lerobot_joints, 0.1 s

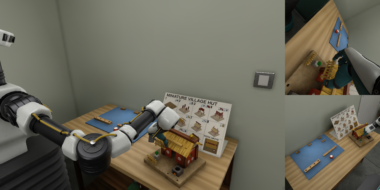R joints 13 74 89 109 -75 -91, 452 -499 149, 38 -7 -92, 17 99 0, 46, tips 15 5 124, 15 88 125, 6 45 63, -10 42 56, -22 42 51. Torso joints 322. Base. Camera -195 -898 665, 75 57 -33, 59 -81 -5
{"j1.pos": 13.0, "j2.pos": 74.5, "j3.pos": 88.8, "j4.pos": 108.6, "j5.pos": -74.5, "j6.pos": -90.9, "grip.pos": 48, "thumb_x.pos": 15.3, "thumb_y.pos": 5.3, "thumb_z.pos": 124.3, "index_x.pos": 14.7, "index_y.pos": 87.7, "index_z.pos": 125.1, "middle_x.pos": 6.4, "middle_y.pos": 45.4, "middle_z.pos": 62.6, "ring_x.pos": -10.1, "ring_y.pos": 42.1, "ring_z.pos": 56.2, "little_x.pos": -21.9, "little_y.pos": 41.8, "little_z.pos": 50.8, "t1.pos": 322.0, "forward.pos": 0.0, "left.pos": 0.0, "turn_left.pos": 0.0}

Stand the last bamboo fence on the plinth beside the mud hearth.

{"j1.pos": 7.0, "j2.pos": 79.1, "j3.pos": 80.7, "j4.pos": 116.4, "j5.pos": -72.9, "j6.pos": -101.3, "grip.pos": 32, "thumb_x.pos": 15.2, "thumb_y.pos": 14.9, "thumb_z.pos": 124.3, "index_x.pos": 15.2, "index_y.pos": 77.9, "index_z.pos": 125.2, "middle_x.pos": 6.4, "middle_y.pos": 45.4, "middle_z.pos": 62.6, "ring_x.pos": -10.6, "ring_y.pos": 41.6, "ring_z.pos": 56.9, "little_x.pos": -21.4, "little_y.pos": 41.3, "little_z.pos": 51.1, "t1.pos": 321.9, "forward.pos": 0.0, "left.pos": 0.1, "turn_left.pos": 0.0}
